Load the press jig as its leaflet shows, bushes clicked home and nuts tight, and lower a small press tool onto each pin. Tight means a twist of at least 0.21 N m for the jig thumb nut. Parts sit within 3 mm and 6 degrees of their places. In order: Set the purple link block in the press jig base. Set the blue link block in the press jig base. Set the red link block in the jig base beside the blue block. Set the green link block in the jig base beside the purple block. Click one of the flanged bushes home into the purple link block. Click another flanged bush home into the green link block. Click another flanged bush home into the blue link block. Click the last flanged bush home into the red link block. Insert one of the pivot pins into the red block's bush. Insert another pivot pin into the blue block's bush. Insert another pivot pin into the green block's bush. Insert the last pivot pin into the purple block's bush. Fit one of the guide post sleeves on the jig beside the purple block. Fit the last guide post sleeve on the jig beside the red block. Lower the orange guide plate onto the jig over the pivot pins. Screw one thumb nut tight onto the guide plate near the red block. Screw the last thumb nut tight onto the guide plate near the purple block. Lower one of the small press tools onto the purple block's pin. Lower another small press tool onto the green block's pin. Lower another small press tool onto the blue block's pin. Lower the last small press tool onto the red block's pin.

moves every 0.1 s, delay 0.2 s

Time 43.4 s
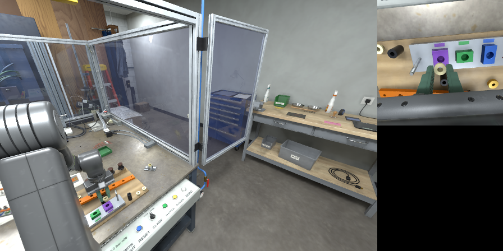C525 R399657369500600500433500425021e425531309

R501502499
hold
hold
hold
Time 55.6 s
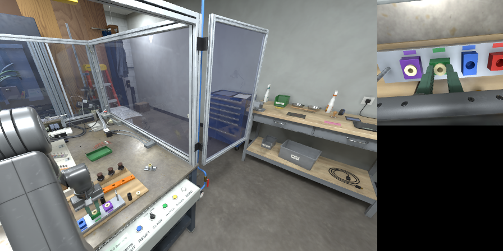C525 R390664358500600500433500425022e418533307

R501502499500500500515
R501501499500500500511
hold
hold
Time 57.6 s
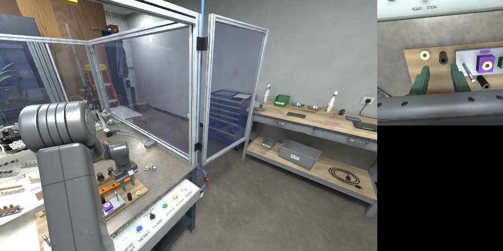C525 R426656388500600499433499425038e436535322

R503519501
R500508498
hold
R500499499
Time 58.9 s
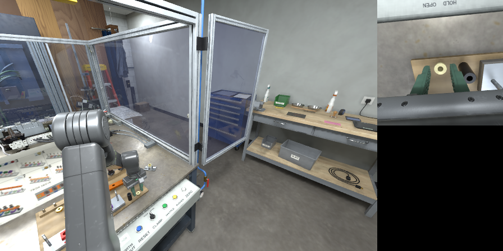C525 R430671391500600500433500425035e435542331

R500499499500500500478
hold
hold
hold
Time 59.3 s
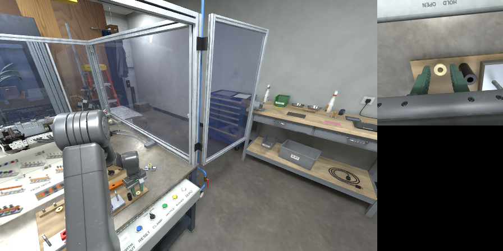C525 R430671391500600500433500425022e435542331

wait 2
R500492499
R500484498
R497471495
R491462491
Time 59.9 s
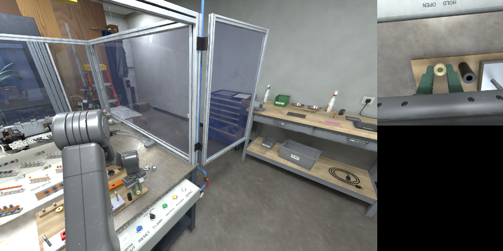C525 R430668391500600500433500425022e435540329

R481460483
R472465474
R465473468
R462481466
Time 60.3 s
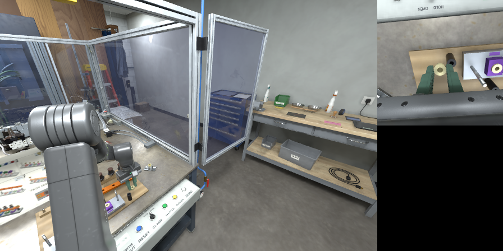C525 R422652384500600500433500425022e435532316

R461487465
R460492464
R459497464
R460502463
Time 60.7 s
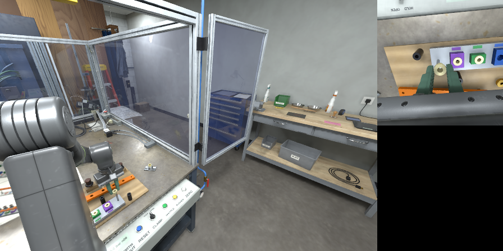C525 R406646370500600500433500425022e431527305

R460506464
R462512466
R466519470
R473525475
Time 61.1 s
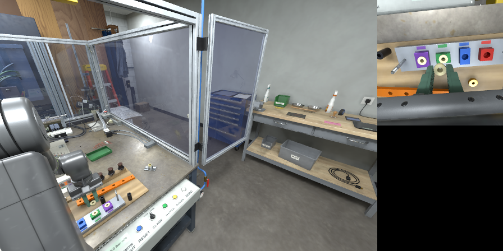C525 R389649355500600500433500425022e424527298

R484523485
R493517494
R499508498
hold
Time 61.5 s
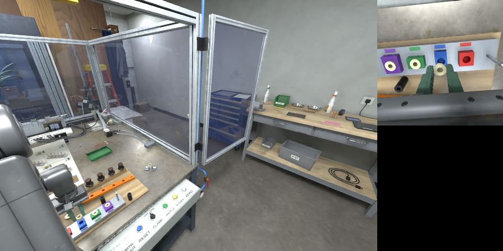C525 R381658348500600500433500425022e417530299

hold
hold
R501504500
R501508499
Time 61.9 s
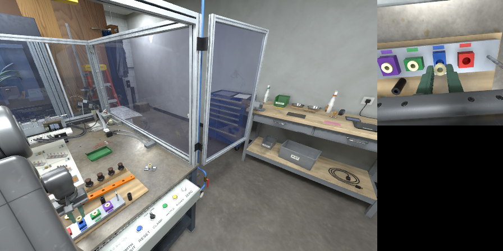C525 R381659348500600500433500425022e417530299

R501509499
R501506499
R501506500
R501507500
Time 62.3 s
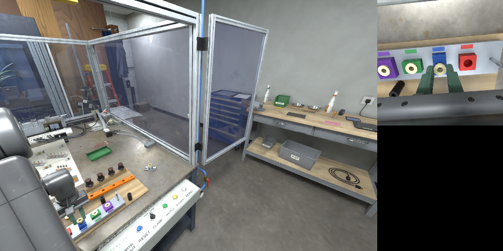C525 R381662348500600500433500425022e415532300

R501507499
R501506499
R500506499
R500506499
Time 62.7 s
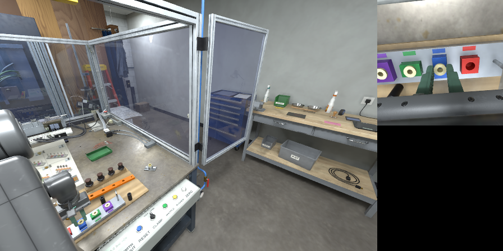C525 R381665348500600500433500425022e413533302

R500506499
hold
R500503499
R500500499
R500497499
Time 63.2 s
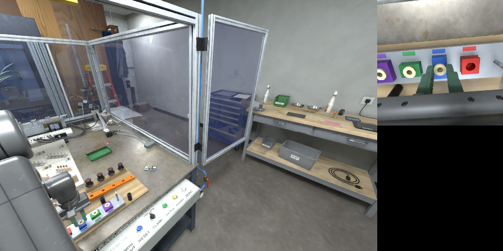C525 R381666348500600500433500425022e413533302

R501495499
R501495500
hold
hold
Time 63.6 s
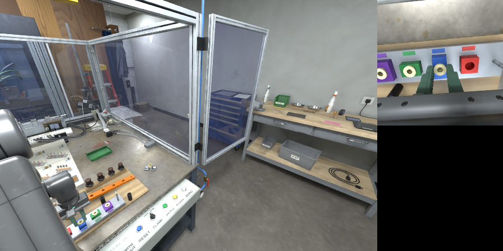C525 R381664348500600500433500425022e414533301

hold
R501501499
R501502499
R500503499
R500502500500500500514
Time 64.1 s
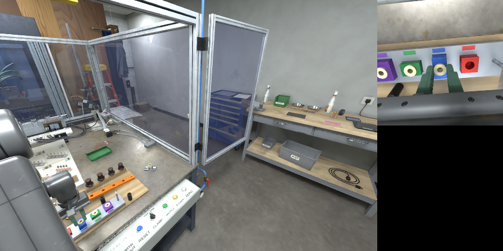C525 R381665348500600500433500425022e413533302

R500501500500500500510
hold
hold
R501500499
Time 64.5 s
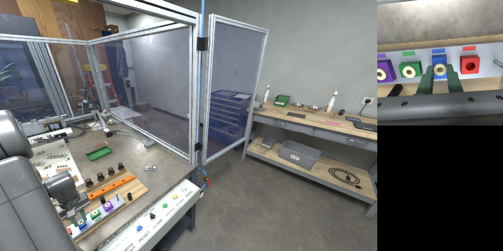C525 R381666348500600500433500425024e413533302

hold
R501498500
R499494501
R496489505
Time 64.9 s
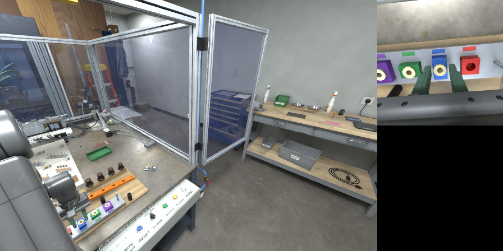C525 R381666348500600500433500425032e413533302

R486489516
R476493529
R469497538
R467499541500500500507
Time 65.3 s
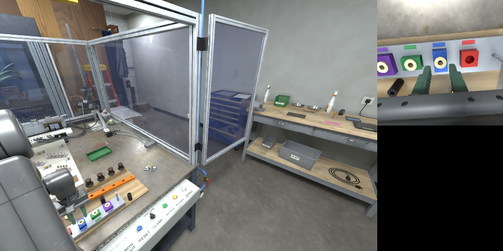C525 R376662353500600500433500425032e411535304

R466500541
R466502540
R468505538
R472508534
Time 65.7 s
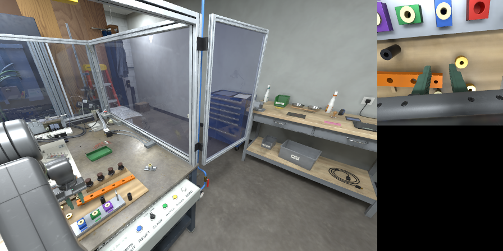C525 R362662370500600499433500425032e403546314

R481509524
R490509513
R496505504
hold
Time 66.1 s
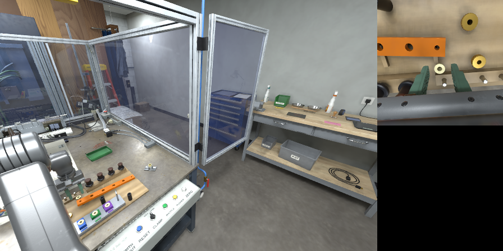C525 R352666383500600499433500425039e397556321

hold
hold
R501504500
R501508500
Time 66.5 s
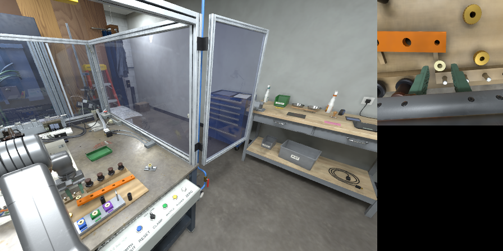C525 R351667383500600500433500425039e396556321

R501509500
R500508499
R500505499
hold
